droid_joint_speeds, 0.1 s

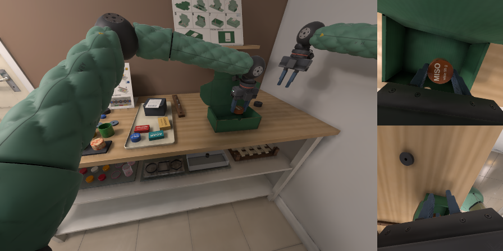R joints 117 43 -106 77 -66 94 -104, 892 -334 1042, -3 12 -99, -69 -72 -6, 29. L joints 117 12 -110 91 108 -77 93, 781 -122 931, 13 5 -99, 34 -94 -1, 55. Torso joints 460. Base. Camera 150 14 1237, 81 17 -57, 20 -98 -1

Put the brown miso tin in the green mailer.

[0.01, -0.01, 0.00, 0.00, 0.00, 0.00, 0.01, 0.74, -0.17, -0.22, -0.07, -0.17, -0.09, 0.12, 0.06, 0.53, -0.002, 0.000, 0.000, 0.00]
